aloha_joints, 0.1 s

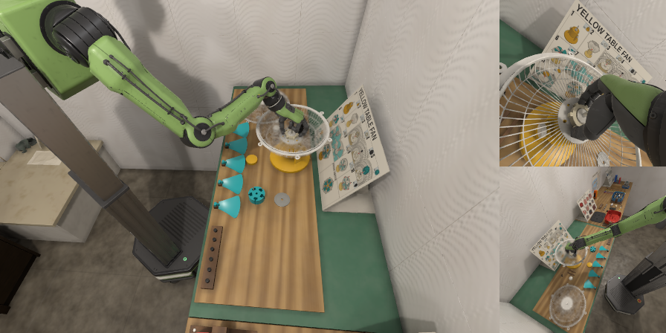R joints 11 36 82 -78 58, 484 -504 163, -7 -6 -100, 47 -88 2, 47, tips 15 12 124, 24 70 125, 6 78 125, -10 42 56. Torso joints 929. Base. Camera -152 -857 887, 44 42 -79, 62 -78 -7
[0.198, 0.620, 1.432, -1.365, 1.011, 0.49, 0.015, 0.012, 0.124, 0.024, 0.070, 0.125, 0.006, 0.078, 0.125, -0.010, 0.042, 0.056, 0.929, 0.000, 0.000, 0.000]

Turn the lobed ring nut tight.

[0.193, 0.625, 1.444, -1.373, 1.013, 0.34, 0.018, 0.050, 0.114, 0.021, 0.051, 0.120, 0.006, 0.058, 0.119, -0.010, 0.042, 0.056, 0.929, 0.000, 0.000, 0.000]
